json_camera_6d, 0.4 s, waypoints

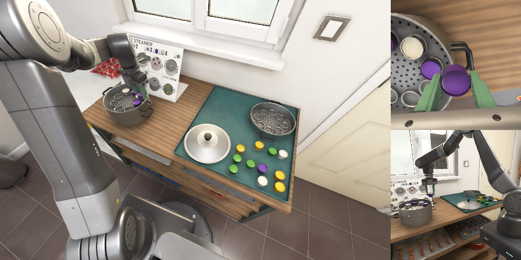R -260 -171 731, 1 60 80, 84 43 -32, 38. Base. Camera 1446, 0 -59 -81
{"arm": {"position": [-0.260, -0.171, 0.731], "rotation": [0.536, -0.680, 0.500, 0.844, 0.427, -0.325], "gripper": 0.038}, "base": [0.000, 0.000, 0.000]}

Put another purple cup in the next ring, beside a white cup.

{"arm": {"position": [-0.410, -0.224, 0.776], "rotation": [0.453, -0.719, 0.527, 0.891, 0.366, -0.267], "gripper": 0.034}, "base": [0.000, 0.000, 0.000]}
